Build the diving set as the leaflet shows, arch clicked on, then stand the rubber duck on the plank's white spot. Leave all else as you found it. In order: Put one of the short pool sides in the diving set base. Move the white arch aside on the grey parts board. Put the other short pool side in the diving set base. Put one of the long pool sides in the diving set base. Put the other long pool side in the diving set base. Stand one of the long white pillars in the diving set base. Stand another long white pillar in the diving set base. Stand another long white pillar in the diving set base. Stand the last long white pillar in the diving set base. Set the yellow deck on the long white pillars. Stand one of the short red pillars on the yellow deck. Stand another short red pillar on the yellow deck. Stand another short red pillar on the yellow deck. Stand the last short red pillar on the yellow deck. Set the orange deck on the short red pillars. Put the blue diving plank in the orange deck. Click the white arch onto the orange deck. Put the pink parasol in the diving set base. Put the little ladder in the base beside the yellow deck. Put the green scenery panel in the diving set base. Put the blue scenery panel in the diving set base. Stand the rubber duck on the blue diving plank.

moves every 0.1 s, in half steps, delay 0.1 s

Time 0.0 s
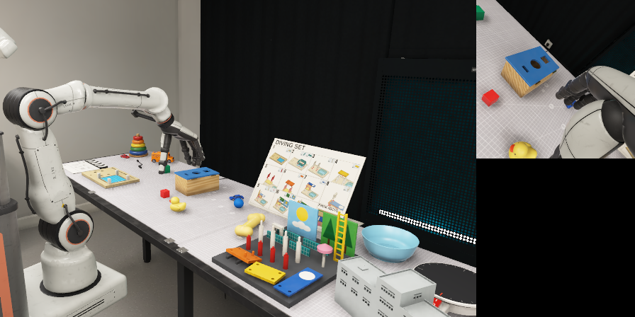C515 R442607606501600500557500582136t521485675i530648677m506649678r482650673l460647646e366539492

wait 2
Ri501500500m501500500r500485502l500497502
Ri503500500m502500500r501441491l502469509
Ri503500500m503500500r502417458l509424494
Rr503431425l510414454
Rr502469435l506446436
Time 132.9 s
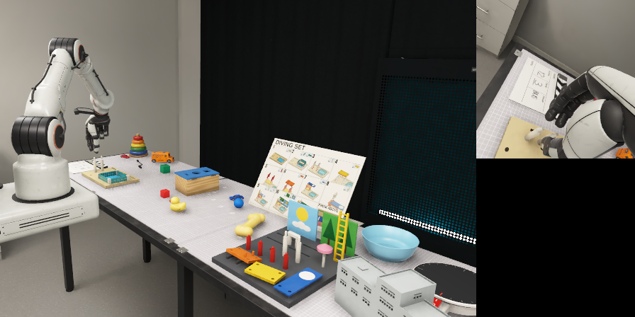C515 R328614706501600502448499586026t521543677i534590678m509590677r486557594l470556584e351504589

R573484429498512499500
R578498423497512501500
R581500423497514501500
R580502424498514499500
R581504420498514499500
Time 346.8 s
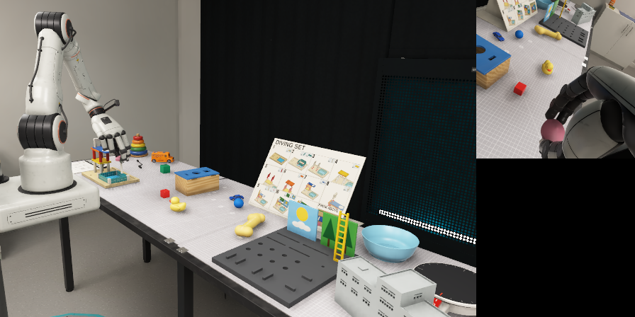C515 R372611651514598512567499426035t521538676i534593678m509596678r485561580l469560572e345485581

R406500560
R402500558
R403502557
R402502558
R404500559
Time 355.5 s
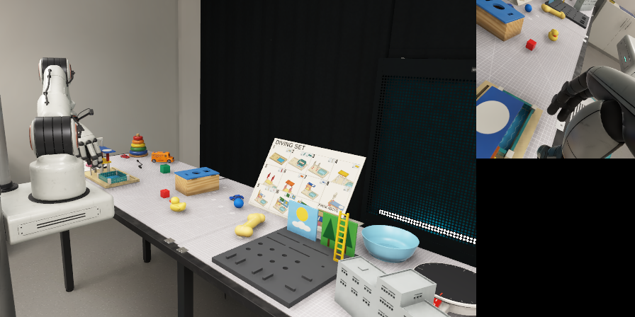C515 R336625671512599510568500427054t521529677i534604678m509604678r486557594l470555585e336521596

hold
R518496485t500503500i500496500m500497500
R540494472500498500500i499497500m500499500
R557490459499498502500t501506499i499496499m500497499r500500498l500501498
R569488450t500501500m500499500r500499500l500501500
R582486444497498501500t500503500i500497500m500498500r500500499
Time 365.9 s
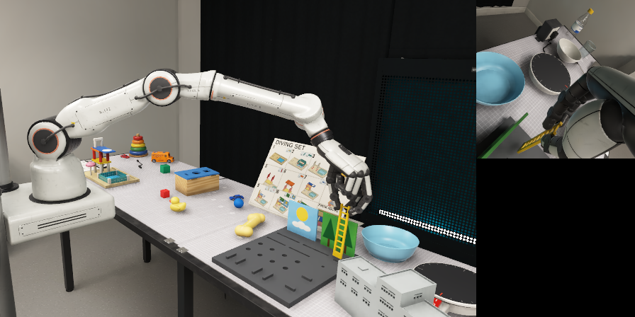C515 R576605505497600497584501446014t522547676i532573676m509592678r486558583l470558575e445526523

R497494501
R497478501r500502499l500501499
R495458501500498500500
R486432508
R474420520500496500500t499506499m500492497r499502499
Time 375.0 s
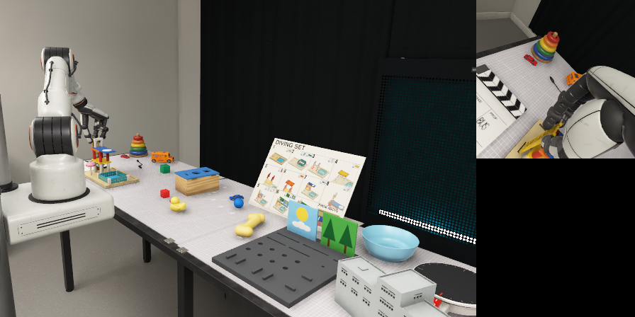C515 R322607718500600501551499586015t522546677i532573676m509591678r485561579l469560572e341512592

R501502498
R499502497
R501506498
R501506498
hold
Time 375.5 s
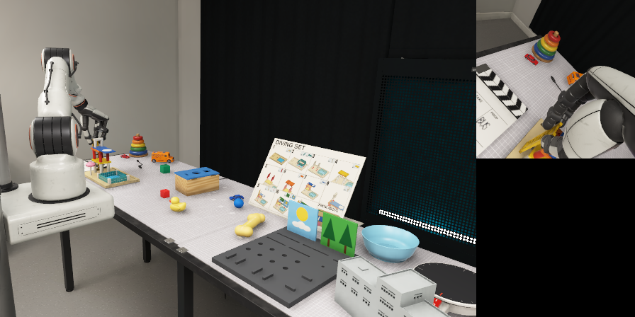C515 R322609718499600501551500586015t522546677i532573676m509591678r485561579l469560572e341513592

hold
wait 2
R499502497
R501506498
R502508497
R502506497t499505499m500495498
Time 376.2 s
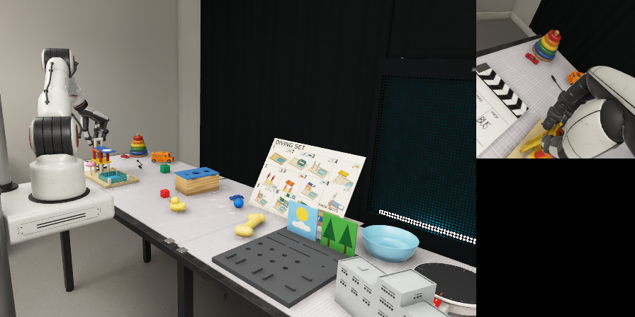C515 R322610718499600501551500586015t522546677i532573676m509591678r485561579l469560572e341513593

Rt500502499m500498499
Rt500499500i500501500m500501500
Rt500499500i500502500m500501500
Rt500498500i500503500m500502500
Rt500498500i500503500m500502500
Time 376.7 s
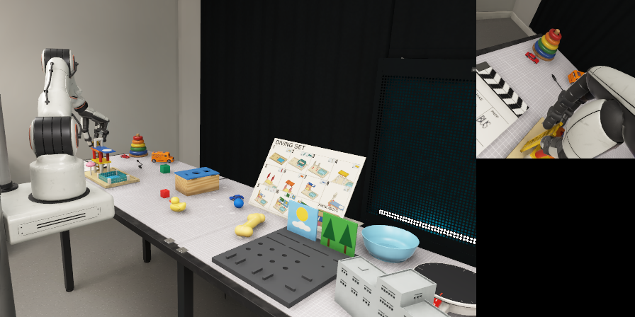C515 R322611718499600501551500586018t522544677i532574676m509592678r485561579l469560572e341513593

Rt500495500i500508501m500506500r500499502l500499502
Rt500490500i501520501m500510500l500500504
Ri501521501r500497508l500498505
Rt500495500m500504500r500498505l502497508
Rm500499500r501496506
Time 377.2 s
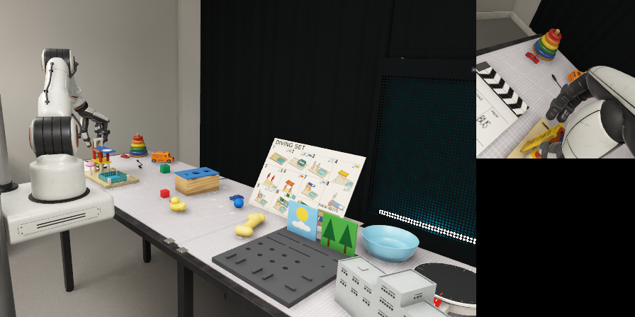C515 R322611718499600501551500586044t521534677i533595677m509603678r486559585l468558577e341513593

Ri500502501m500497500r501497505l501499503
Rm500497500r500498504l500500503
Rr500500503
hold
Rr500501502l501499501
hold
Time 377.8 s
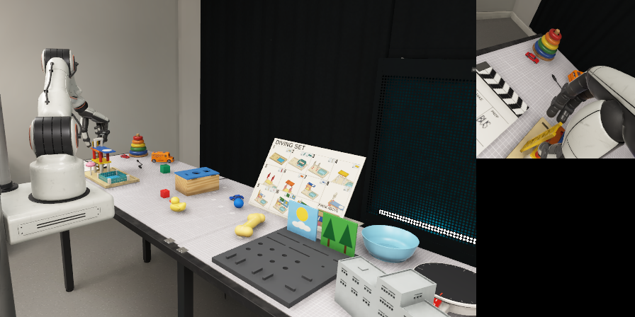C515 R322611718499600501551500586044t521533677i533599679m509599678r486556592l469556584e341513593

R499496497r499501502
R499480497
R501458498
R501432498
R499420497
R499430497
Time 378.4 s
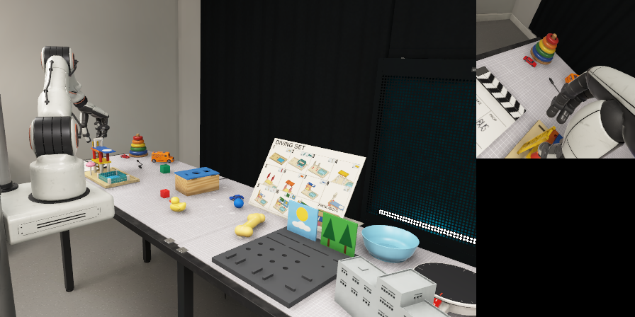C515 R322603718499600501551499586044t521533677i533599679m509599678r486557594l470555585e342511591

R500454496
R501478498
hold
hold
hold
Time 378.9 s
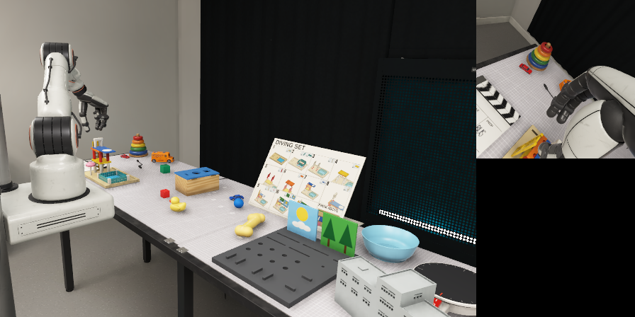C515 R322592718499600501551499586044t521533677i533599679m509599678r486557594l470555585e342509589

hold
B500496500
B500484500
B500472500
B500468500
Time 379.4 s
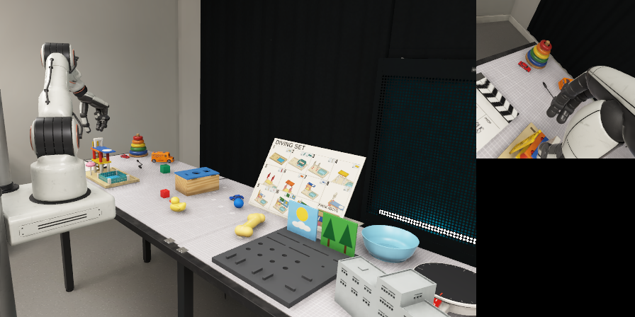C515 R325593715500600501551500586044t521533677i533599679m509599678r486557594l470555585e344509587

B500476500
hold
hold
hold
hold
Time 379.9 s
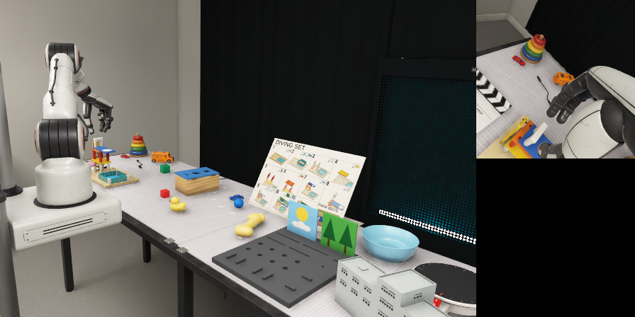C515 R330593709499600501551500586044t521533677i533599679m509599678r486557594l470555585e351509581

hold
hold
hold
R515496486t500502500i500497500m500498500
R532494473t500508500i500491500m500493500
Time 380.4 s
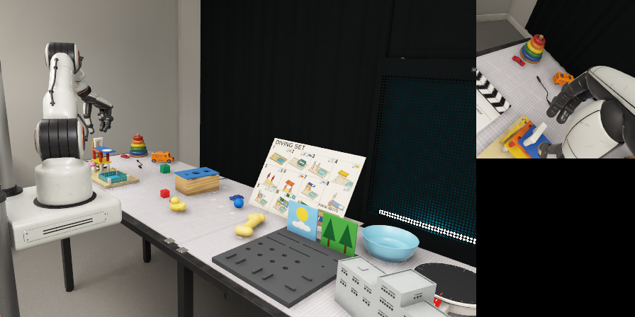C515 R331593709499600501551499586044t521534677i533599679m509599678r486557594l470555585e351509581

R556492456500502500500t500512500i500486500m500488500
R573492443500504500500t500512500i500493500m500488500
R583490435500504500500t500504500i500494499m500495500
R590490430500504500500t500504500m500497500
R589492432498504499500t500502499i500496499m500498499r500501499
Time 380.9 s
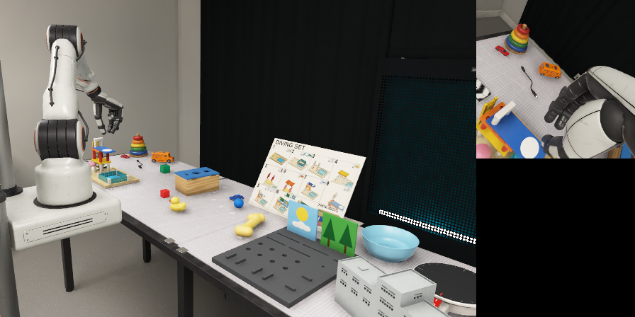C515 R348591695499600502553499585019t522546677i533586678m509586678r486557594l470555585e358495569

R590494430t500502500i500499500m500498500r500501500
R590494430499504497500t500502499i500499500m500499499r500500499
R590494430t500505498i500498499m500497499r500500497l500501497
R589494432498504499500t499500500i500501500m500500501r500500501l501500500
R590494430m500501501r500500501l500500501
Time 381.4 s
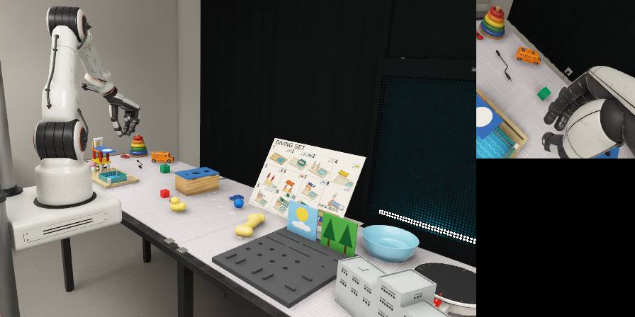C515 R373590677500600503555498584010t522551675i533583677m509583677r486557592l470556583e368484552

R591494429498504499500
R589494432498504499500
R589496432498504499500
R589498432499504497500
R590498430499504497500
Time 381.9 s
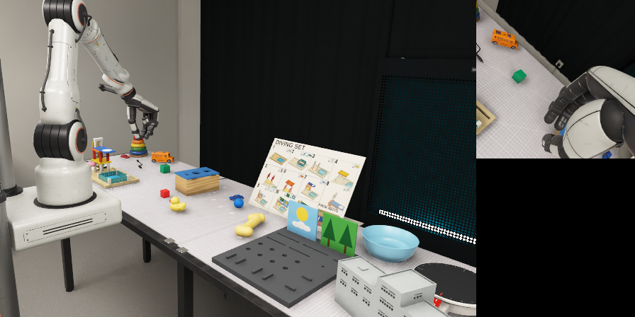C515 R397589658500600503558498582015t521548676i533585678m509585678r486557594l469556585e374478536

R591498429498504499500
R587498431498504499500
R588498429499504497500
R587498431499504497500
R590500430
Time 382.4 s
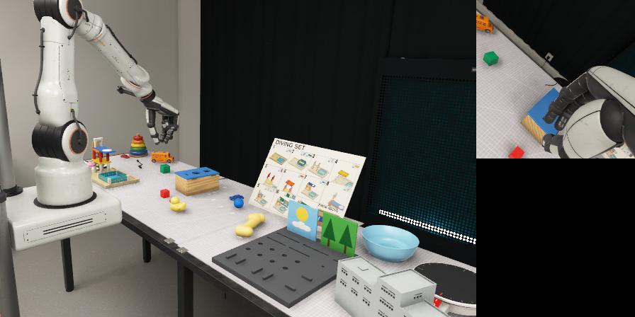C515 R422589639501600503560497580015t521548676i533585678m509585678r486557594l469556585e376476523

R590502430498504499500
R587502431
R587500431499504497500
R587502431
R589502432498502499500
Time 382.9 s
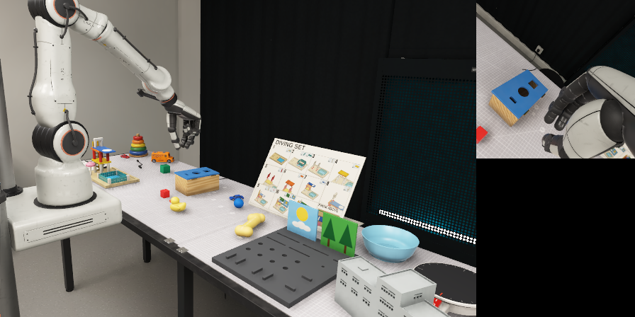C515 R446589620501600503563497578015t521548676i533585678m509585678r486557594l469556585e375475518

R593504430498504499500
R590504430
R587506431499502497500
R589506432499502497500
R593506430499504497500
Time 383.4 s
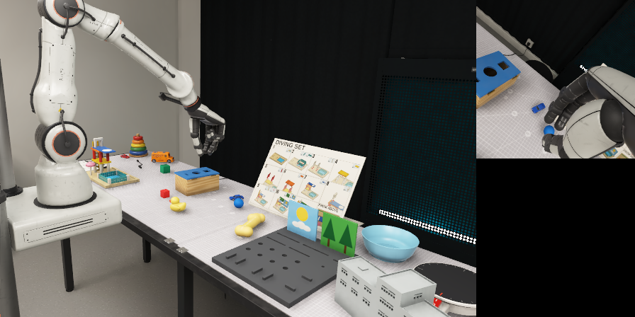C515 R470591602501600503565497576015t521548676i533585678m509585678r486557594l469556585e379476519

R590508430499504497500
R587508431499504497500
R587508431499504497500
R590508430499504497500
R587508431499504497500
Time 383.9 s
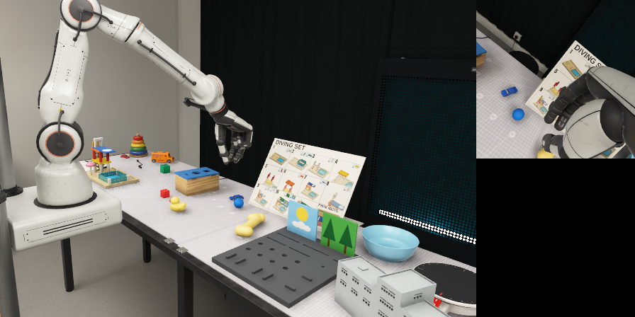C515 R495593583502600503567497574015t521548676i533585678m509585678r486557594l469556585e391477522

R586508433499504497500
R587508431499504497500
R587510431499504497500
R586510433499504497500
R586512433499504497500
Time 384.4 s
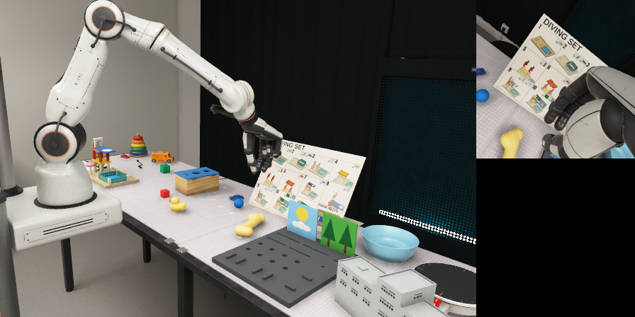C515 R520596564502600503570496572015t521548676i533585678m509585678r486557594l469556585e408482521

R585512434499504497500
R586512433499504497500
R584512433499504497500
R585514432499504497500
R587516431500504496500
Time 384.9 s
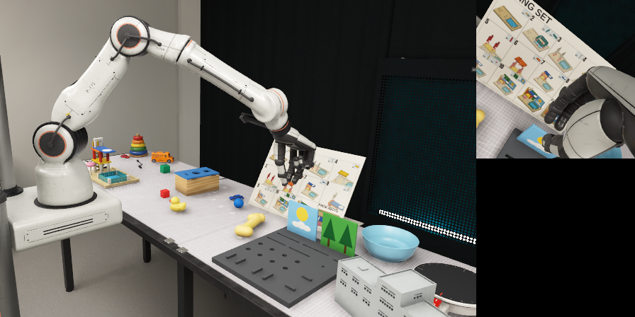C515 R544600545502600503572497570015t521548676i533585678m509585678r486557594l469556585e426493516

R585516434500504496500
R585514434499504497500
R585514434499504497500
R579514438502504497500
R577514441500504496500
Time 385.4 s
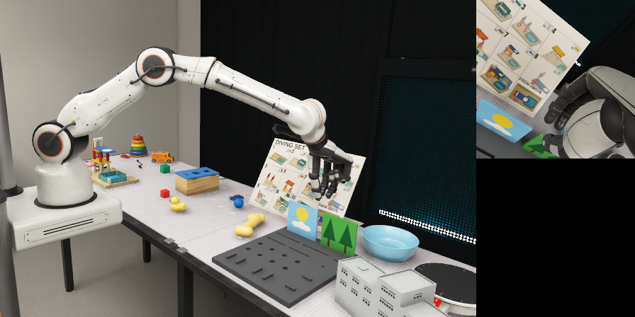C515 R568605527502600503574496567015t521548676i533585678m509585678r486557594l469556585e444511509

R565516450
R555522458499504497500
R534530474
R515534490
R502522501
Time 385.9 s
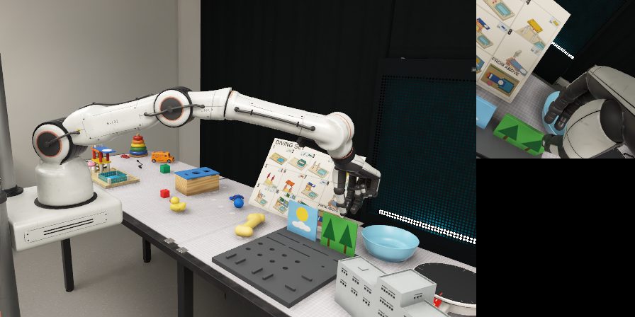C515 R582612515503600503575496566015t521548676i533585678m509585678r486557594l469556585e457537503

hold
hold
hold
hold
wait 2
R496496502
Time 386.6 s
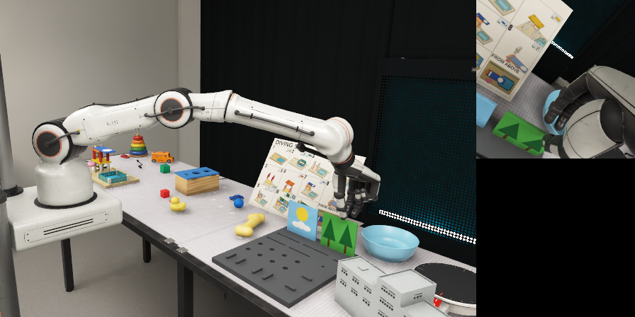C515 R583614515504600503575495565015t521548676i533585678m509585678r486557594l469556585e457537503

R495496501
R495496501
hold
hold
R498506499
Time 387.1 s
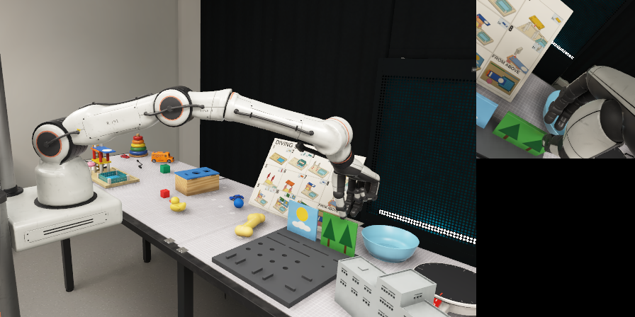C515 R582614516504600503575495565015t521548676i533585678m509585678r486557594l469556585e457536503

R498514499
R498520499
R498518499498502499500
R498518499
R497516501
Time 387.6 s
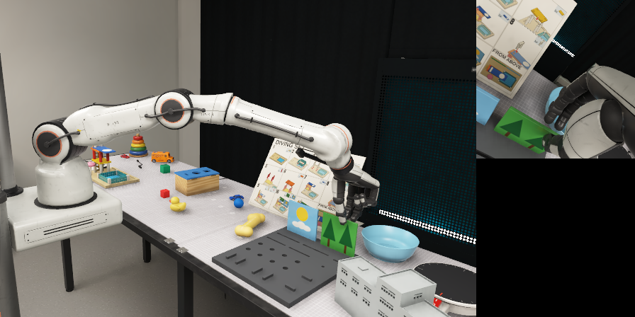C515 R582619515504600502576496565015t521548676i533585678m509585678r486557594l469556585e457538503

hold
R497500501
hold
Rt500502500i500498500m500497500
Rt500505500i500496500m500495500
Ri500496500m500495500
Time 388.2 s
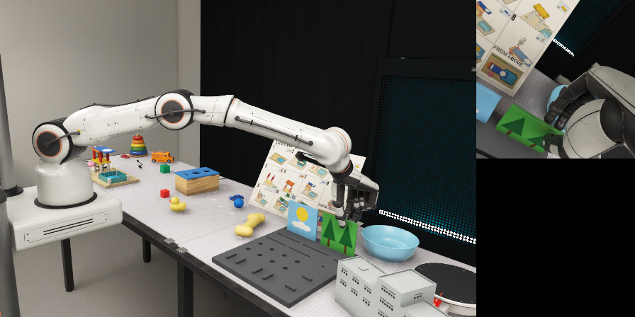C515 R582621515504600502576496565014t521549676i533584678m509584678r486557594l469556585e457539503

Rt500504500i500496500m500494500
Rt500504500i500496500m500494500
Rt500499500i500495500m500499499
Ri500495500
Rt500502499i500497500m500498499
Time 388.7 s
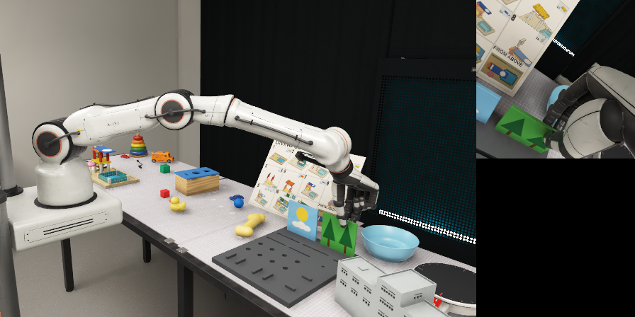C515 R582621515504600502576496565004t521553677i534578678m509578679r486557594l469556585e457539503

Rt501509498i500499499m500495499r500500499l501500499
Rt502514496i499497498m500493498r500500496l501501496
R497494501t502517495i498495498m499492497
R497484501i498494497m499491496r500500496l501501496
R497472501r500500496l501501497
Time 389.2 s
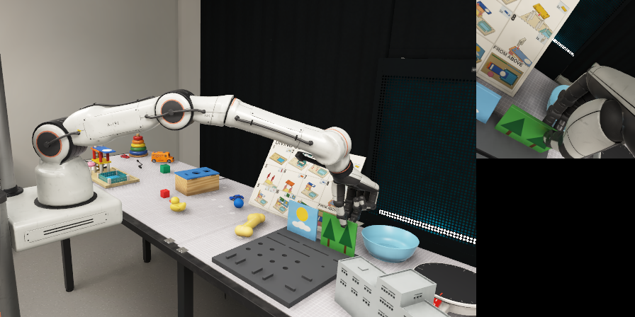C515 R582621515504600502576496565001t521554676i534577678m509577678r486557590l470556581e457539503

R496468500r500501496l501501497
R496470500i499494498r500501496l500501497
R498482499r500501496l500501497
R498492499
Rr500501496l500501497
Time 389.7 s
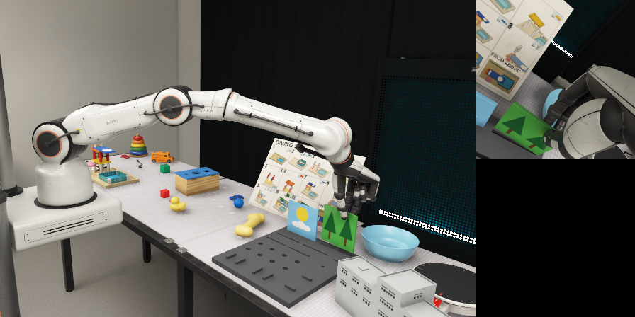C515 R582614515504600502576495565001t522554676i533577678m509576678r486558585l470558576e457536503

hold
R497494501r499501497l500501497
R497478501
R496460502t501514495r499502499
R495430501
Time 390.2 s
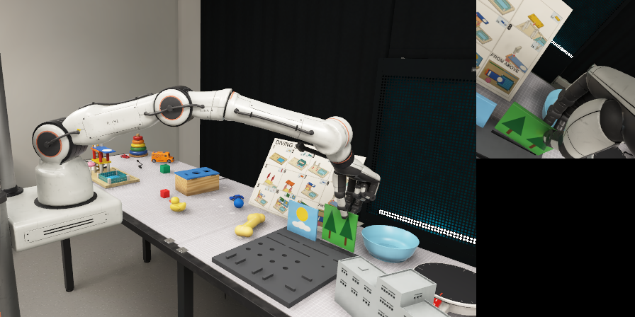C515 R582613515504600502576496565001t522554676i533577678m509576678r486559580l469560572e457536503

R493408500
R488392505503500499500
R478396513504498498500
R466422531
R452450550
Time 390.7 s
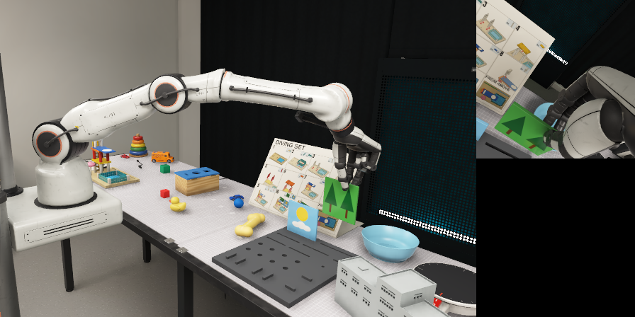C515 R580590517506600504576493565001t522554676i533577678m509576678r485560580l469560572e453526504

R441468565502498501500
R432474571
R427482580
R426488586502500501500
R427490584502498501500
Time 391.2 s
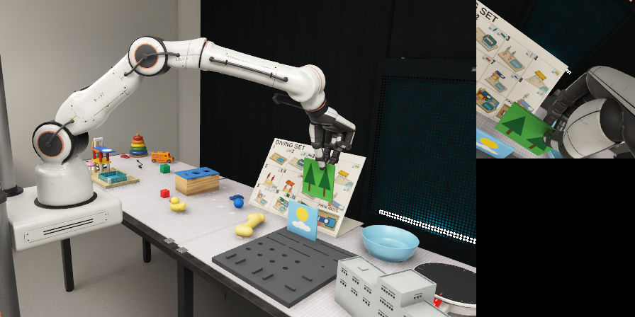C515 R565581535506600505575492566001t522554676i533577678m509576678r485560580l469560572e437503512

R428492583
R427494584502498501500
R428496583
R428496583
R428496583
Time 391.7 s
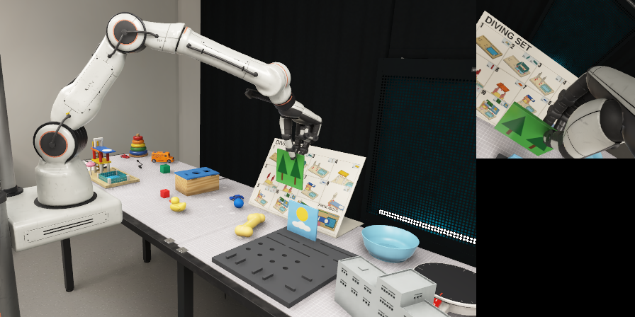C515 R545580558507600506575491566001t522554676i533577678m509576678r485560580l469560572e421490520

R428498583502498501500
R425498583t500514496i499494498r500501499
R425500583
R426500582502498501500
R425500579
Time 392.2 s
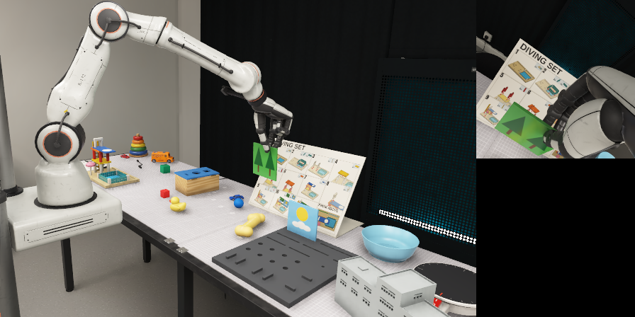C515 R526580582507600507574491566001t521554677i534577678m509576678r486561579l469560572e408483525

R423500580m499491495
R424500578
R424502578
R423502575502498501500
R420502576
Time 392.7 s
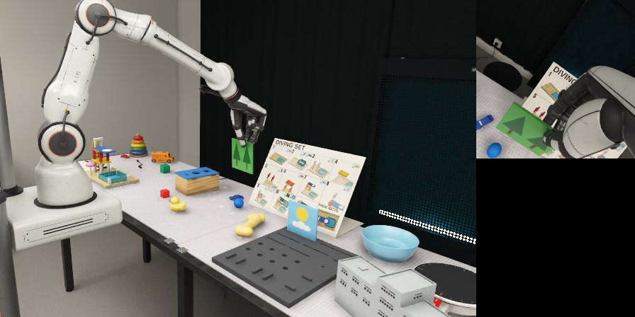C515 R506581604507600507574490567001t521554677i534577678m509576678r486561579l469560572e397479528

R421502574
R419504573
R418504575
R419504573
R420504569
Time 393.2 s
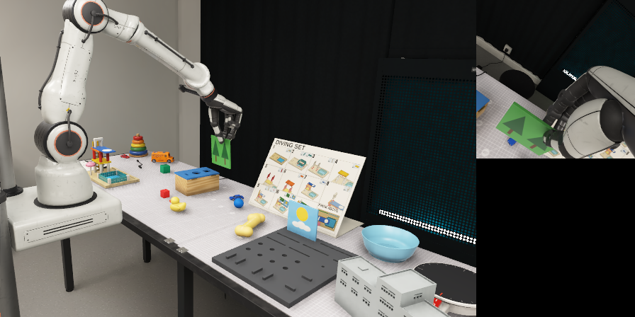C515 R484582625507599508573490568001t521554677i534577678m509576678r486561579l469560572e390478530

R418504568
R414504570
R414506570502498501500
R414506567
R416506564
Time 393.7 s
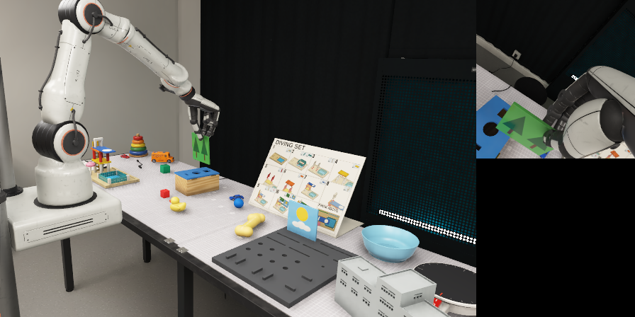C515 R461584645506599508572490568001t521554677i534577678m509576678r486561579l469560572e386479535

R416506564
R412506566501498503500
R412508562
R413508560
R410508561
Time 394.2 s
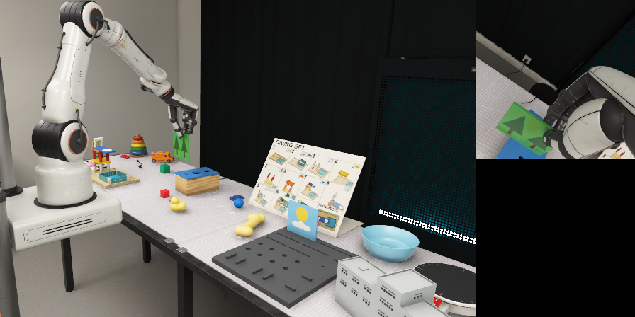C515 R438586663505600508572491569001t521554677i534577678m509576678r486561579l469560572e383481544

R410508561
R410510561501498503500
R410512561
R412512557
R409514560502498501500
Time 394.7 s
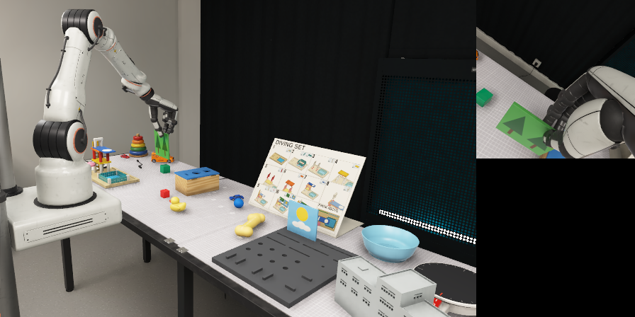C515 R413590681505600508572491569001t521554677i534577678m509576678r486561579l469560572e378485556

R407516559
R409518555502498501500
R409518555501498503500t499514496
R413522553
R412526550
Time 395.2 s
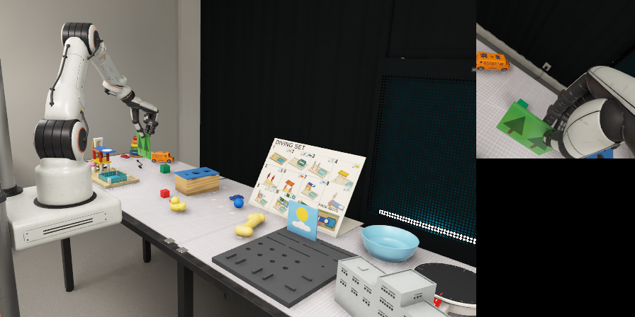C515 R388595698504600507571492570001t521554677i534577678m509576678r486561579l469560572e370495570

R409532548501498503500
R411538545
R413542541
R417544539502498504500
R427540533
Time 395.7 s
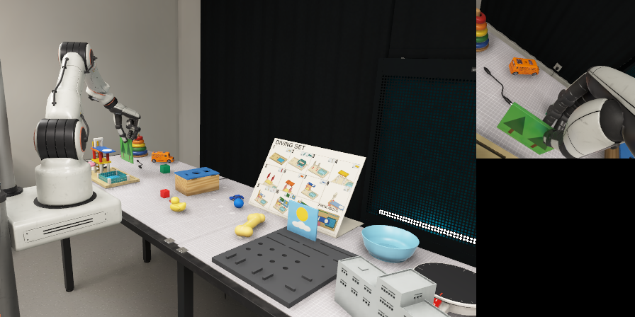C515 R364605712503600506570494571001t521554677i534577678m509576678r486561579l469560572e360510584

R449538523
R475534511
R495524501
hold
hold
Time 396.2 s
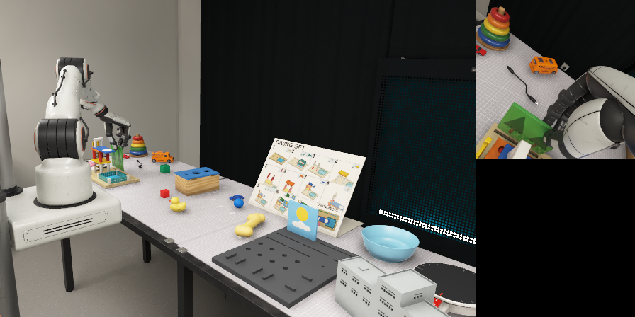C515 R352615718502600507570494571001t521554677i534577678m509576678r486561579l469560572e354521590

R502496497500500500500
hold
hold
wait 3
R503498495
hold
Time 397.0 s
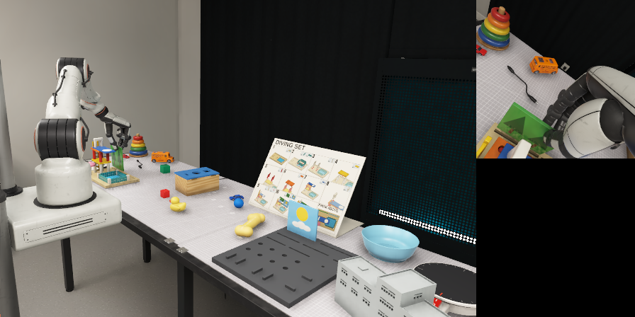C515 R352616717501600507570494571001t521554677i534577678m509576678r486561579l469560572e354521590

hold
hold
R499502497498500503500
R501506498498498508500
R501508498
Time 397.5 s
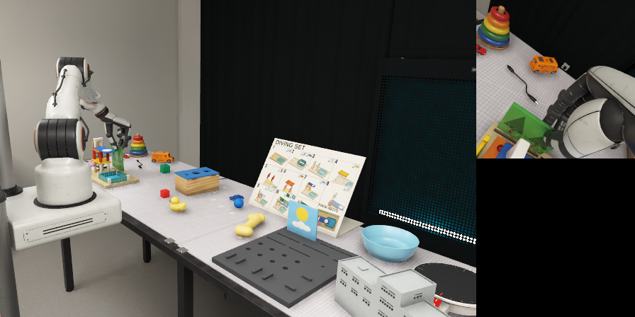C515 R352616717501600506570495571001t521554677i534577678m509576678r486561579l469560572e355520590

R502506497501500503500
R503506495
R506502494
R500500500497500498500
R493502503495500497500
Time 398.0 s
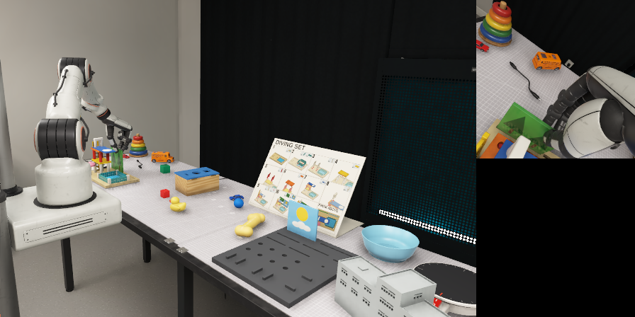C515 R353619717498600506570498572001t521554677i534577678m509576678r486561579l469560572e356520590

hold
R498500499499500497500
hold
hold
R499502497
